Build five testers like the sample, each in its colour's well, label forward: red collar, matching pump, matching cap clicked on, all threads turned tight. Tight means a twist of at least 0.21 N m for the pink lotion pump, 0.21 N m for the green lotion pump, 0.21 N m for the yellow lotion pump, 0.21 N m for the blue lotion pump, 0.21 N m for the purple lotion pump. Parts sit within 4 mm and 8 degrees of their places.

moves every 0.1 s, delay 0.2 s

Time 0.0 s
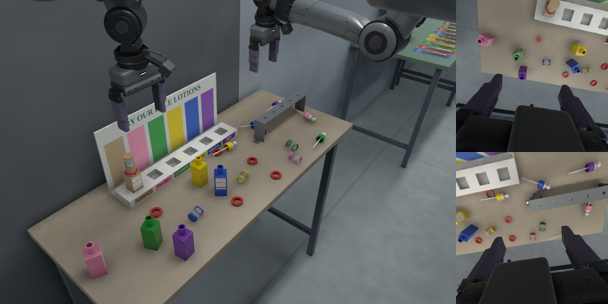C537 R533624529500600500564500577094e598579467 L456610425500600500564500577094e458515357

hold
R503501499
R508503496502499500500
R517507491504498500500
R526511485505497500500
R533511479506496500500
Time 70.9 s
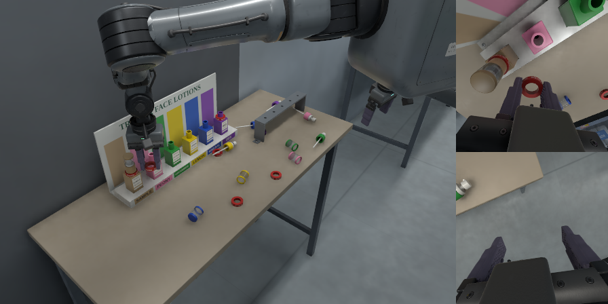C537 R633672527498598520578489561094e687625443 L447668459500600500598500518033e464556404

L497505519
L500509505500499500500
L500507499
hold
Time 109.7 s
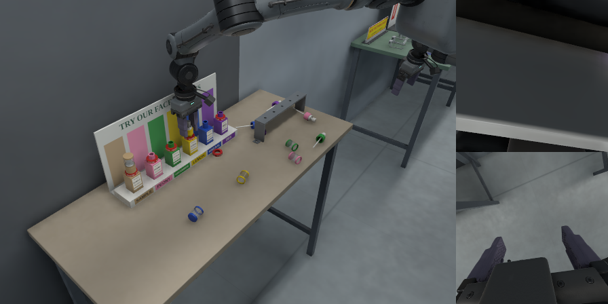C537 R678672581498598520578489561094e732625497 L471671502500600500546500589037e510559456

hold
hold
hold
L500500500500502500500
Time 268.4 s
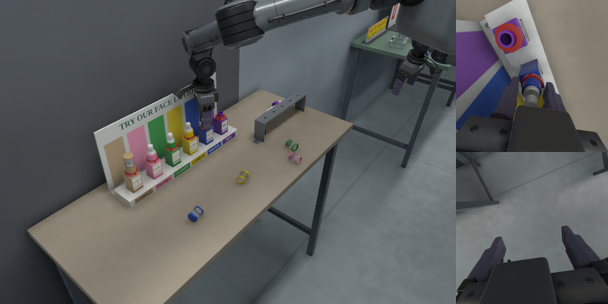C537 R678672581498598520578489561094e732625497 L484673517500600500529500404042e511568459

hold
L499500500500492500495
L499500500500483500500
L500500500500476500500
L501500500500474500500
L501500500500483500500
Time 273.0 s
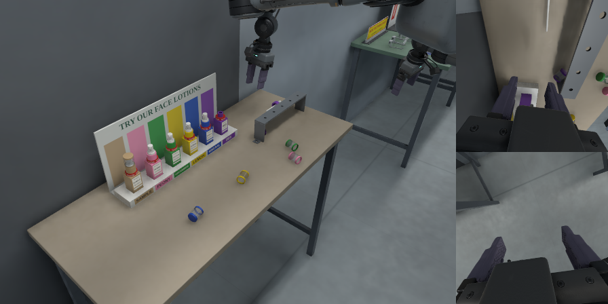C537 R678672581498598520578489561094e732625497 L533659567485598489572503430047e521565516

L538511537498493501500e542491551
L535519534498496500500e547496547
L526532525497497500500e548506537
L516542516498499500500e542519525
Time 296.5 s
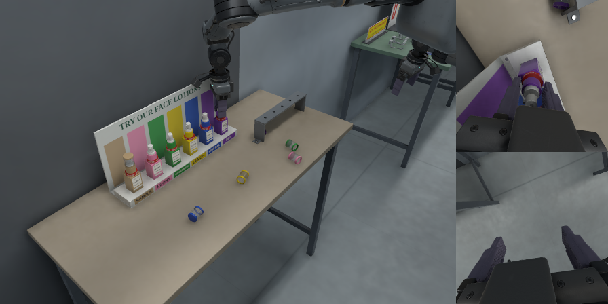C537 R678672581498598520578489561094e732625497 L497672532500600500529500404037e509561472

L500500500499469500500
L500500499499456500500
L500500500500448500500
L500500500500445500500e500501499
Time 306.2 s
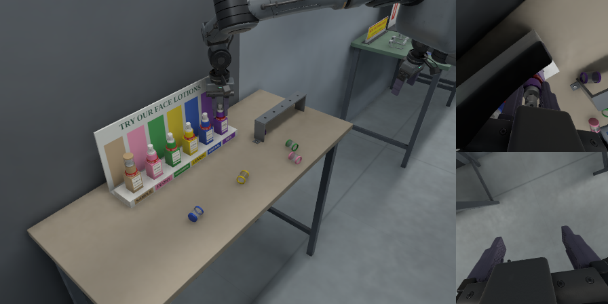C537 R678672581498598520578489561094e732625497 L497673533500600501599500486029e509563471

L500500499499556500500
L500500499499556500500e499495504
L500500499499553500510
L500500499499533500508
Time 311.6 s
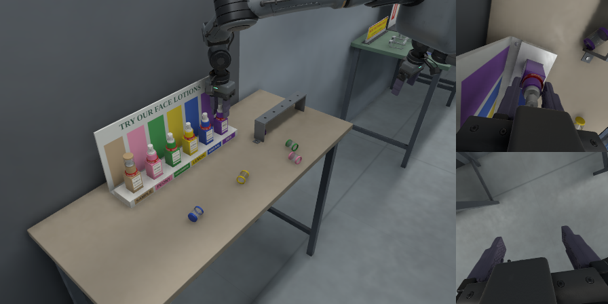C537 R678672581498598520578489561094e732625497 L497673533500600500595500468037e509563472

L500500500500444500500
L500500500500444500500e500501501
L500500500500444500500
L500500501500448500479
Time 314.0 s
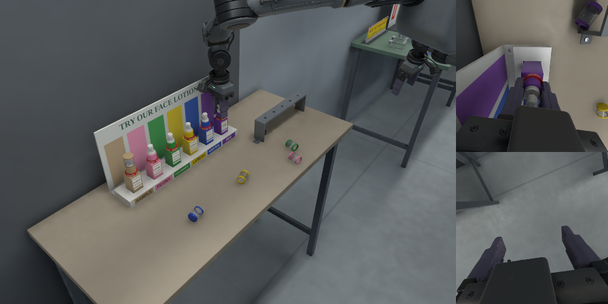C537 R678672581498598520578489561094e732625497 L497673532500600500555500416030e509562473

L500500500500515500500
hold
hold
L500500500500501500513
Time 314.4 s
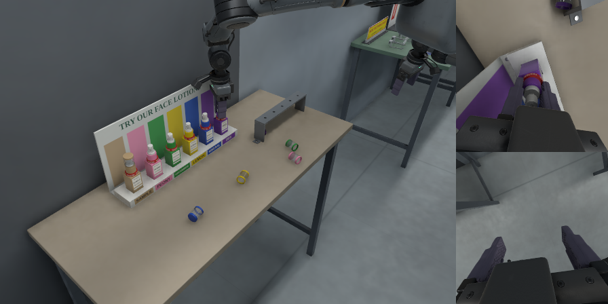C537 R678672581498598520578489561094e732625497 L497673533500600500530500404029e509562473

hold
hold
hold
hold
hold
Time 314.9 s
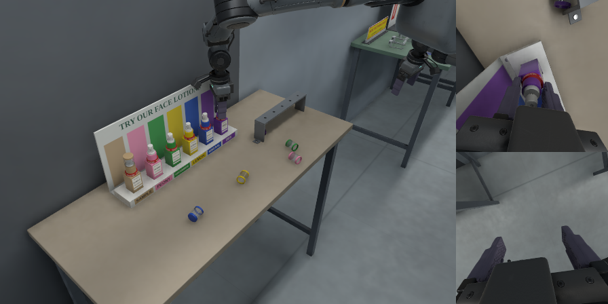C537 R678672581498598520578489561094e732625497 L497673533500600500529500404042e509562473

L500500500
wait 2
L500500500500491500495
L500500500500482500500
L500500500500476500500
L500500499500475500500
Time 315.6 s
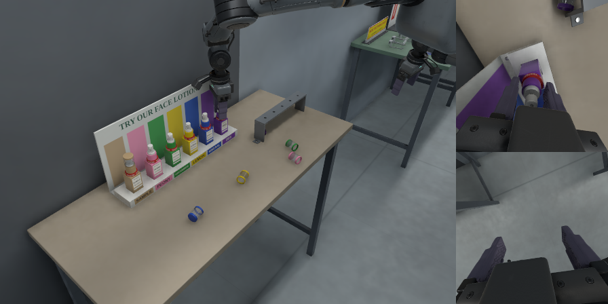C537 R678672581498598520578489561094e732625497 L497673533500600500541500409042e509562473

L500500500500484500500
L500500500500494500500
hold
L500500500500500500478
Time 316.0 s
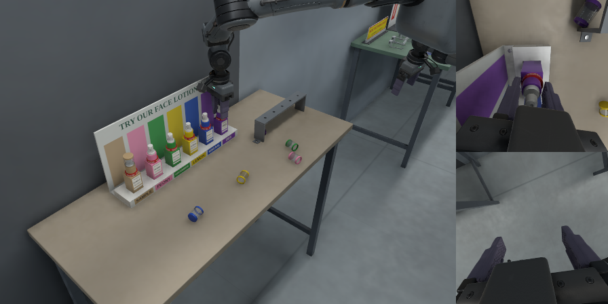C537 R678672581498598520578489561094e732625497 L497673533500600500562500422037e509563472

hold
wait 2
L500500500500502500500
L500500500500511500500
L500500500500521500500
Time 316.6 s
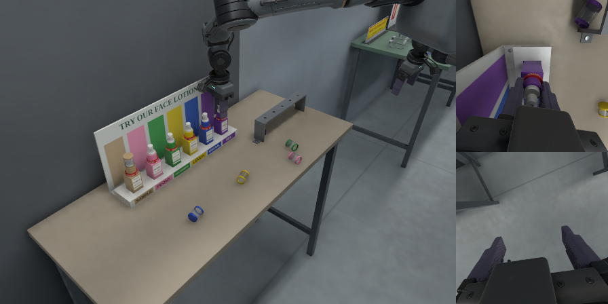C537 R678672581498598520578489561094e732625497 L497673533500600500562500422029e509563472

L501500500500526500500
L501500500500525500500
L500500500500515500500
hold
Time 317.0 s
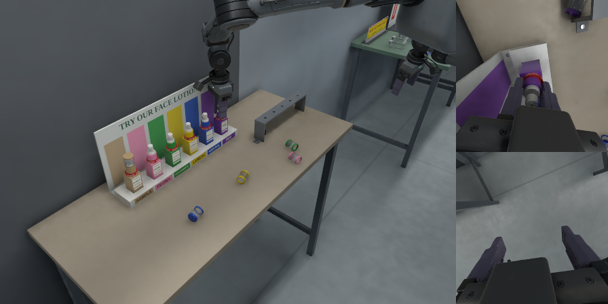C537 R678672581498598520578489561094e732625497 L497673533500600500537500407030e509562473

hold
L500500500500501500513
hold
hold
hold
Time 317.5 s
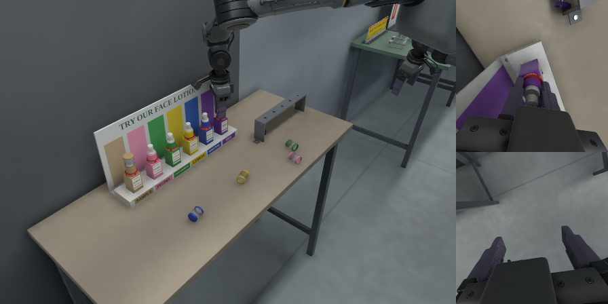C537 R678672581498598520578489561094e732625497 L497673533500600500529500404029e509562473

hold
hold
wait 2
L500492500e499494499
L502484501499500500507
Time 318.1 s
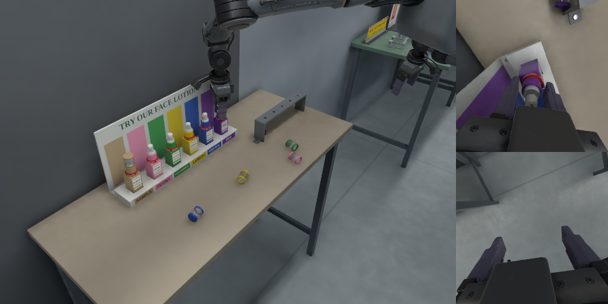C537 R678672581498598520578489561094e732625497 L497673533500600500529500404042e509562473

L511477506494500499500
L523475511487501497500
L533482518481506496500e505499559
L538491520477513494500e514496579
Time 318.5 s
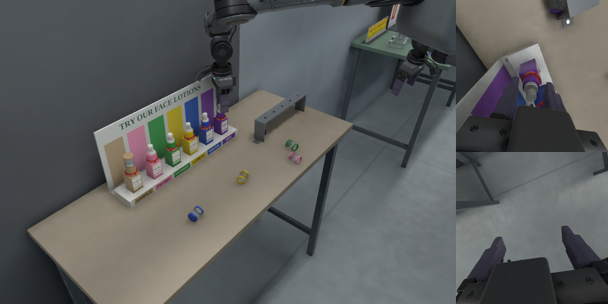C537 R678672581498598520578489561094e732625497 L502664535502600491528491404042e508560478

L537496519479524489500e522490583
L533499517483533483500e529488578
L528502515487537479500e534494570
L526506515490537476500e539505560
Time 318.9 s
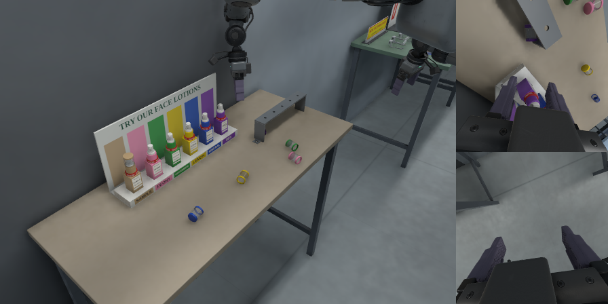C537 R678672581498598520578489561094e732624497 L517662543508591460491461408049e517556512

L523516513495537474500
L520525510500537472500
L513531503505536472500
L507534498509534475500
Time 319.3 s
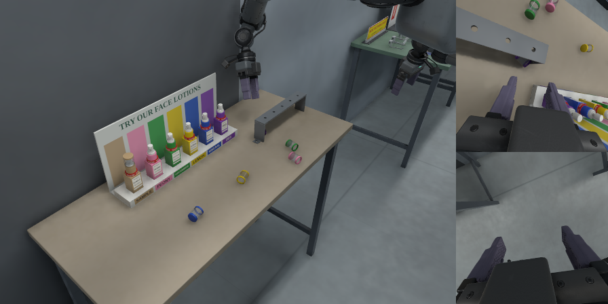C537 R678672581498598520578489561094e732625497 L527669549515583446431470435049e533562532

L505533491508525482500
L506530488505515489500e499518492
L504522490503507495500e498516492
L502512493e497510495
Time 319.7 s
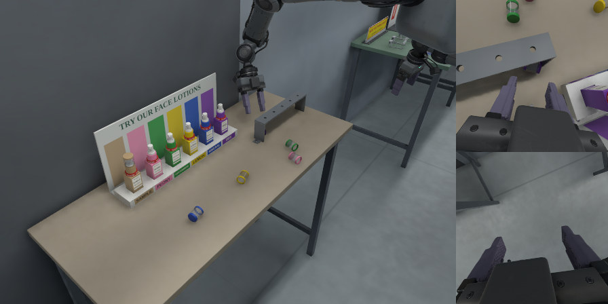C537 R678672581498598520578489561094e732625497 L531683546518583448406499465049e536571533

L500505497e498505496
hold
hold
hold
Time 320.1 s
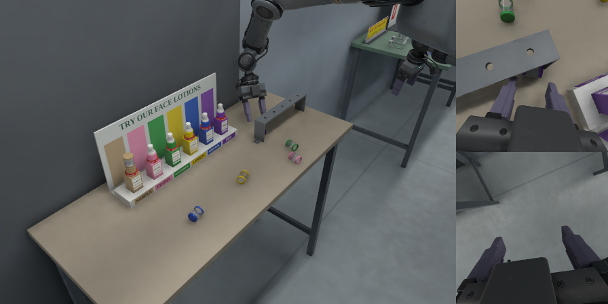C537 R678672581498598520578489561094e732625497 L531686544518584448406500467049e535574531

L501505497
L503512493
L505517489
L505519488500499500478
L503515491
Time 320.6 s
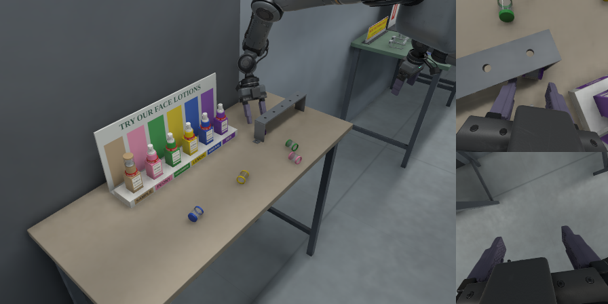C537 R678672581498598520578489561094e732625497 L532690542518584448406500467049e536576530

L502509495500500500500
L501504498
hold
L501502499500500500490
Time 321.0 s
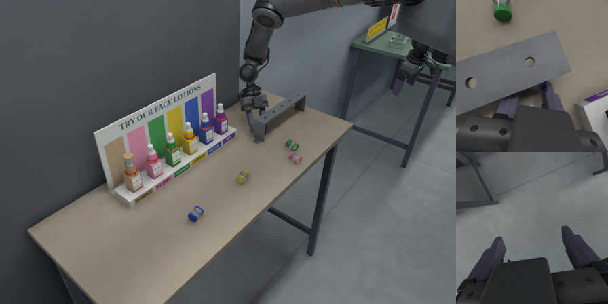C537 R678672581498598520578489561094e732625497 L533695539519583448406500466037e536579529

L501502499500500500490
hold
hold
L498499505
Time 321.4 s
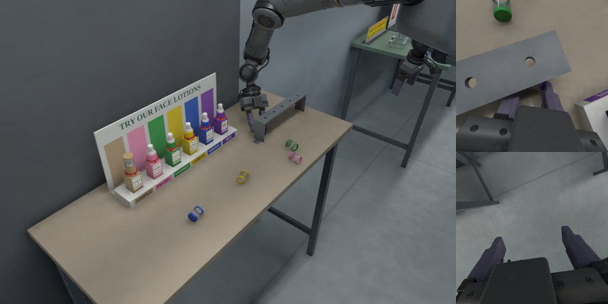C537 R678672581498598520578489561094e732625497 L533695539519583448406500466036e536579529

L496496514502500501500
L492492527507498503500
L487490535512496505500
L487492534516494507500e476487481
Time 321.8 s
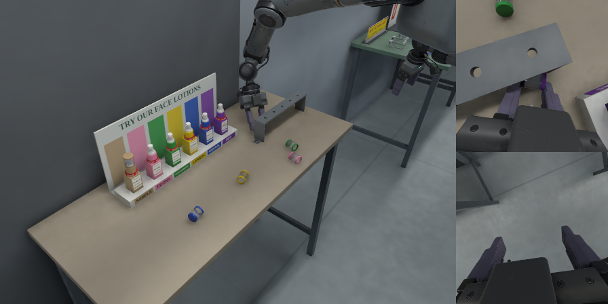C537 R678672581498598520578489561094e732625497 L531693545518586452406500465036e537578530

L490496528517494507500e473490474
L493499519512496505500
L497502512506498502500
L499503506
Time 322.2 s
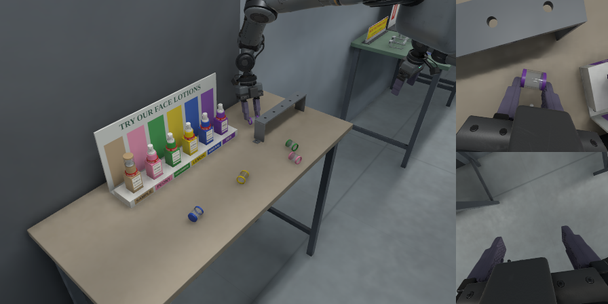C537 R678672581498598520578489561094e732625497 L527691557512595473409500458036e528573523

hold
hold
hold
L501503500
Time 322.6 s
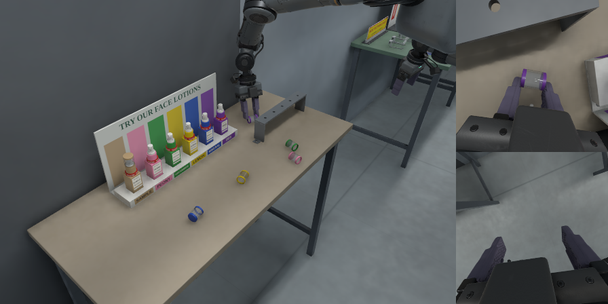C537 R678672581498598520578489561094e732625497 L526692558512596475410500457036e528574523

L501506500
L500506500
L499504500
hold
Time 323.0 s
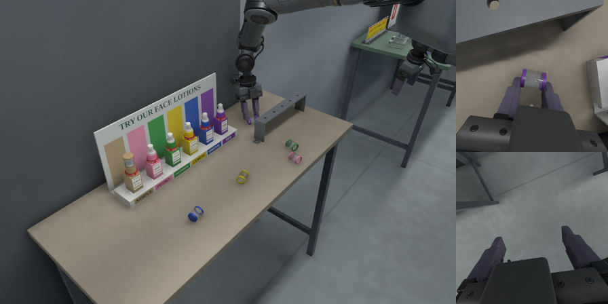C537 R678672581498598520578489561094e732625497 L526694558512596475410500457036e529575523

L500500500
hold
hold
L500500500500500500514
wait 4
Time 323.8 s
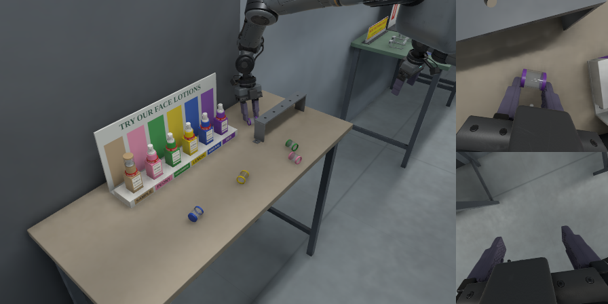C537 R678672581498598520578489561094e732625497 L526694558512596475409500457036e530575523

hold
hold
hold
hold
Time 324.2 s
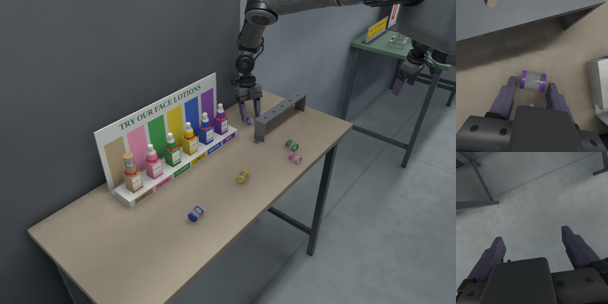C537 R678672581498598520578489561094e732625497 L526694558512596475409500457050e530575523

L499493502
L498486504500497501497
L497482505500485507500
L498483504500472514500
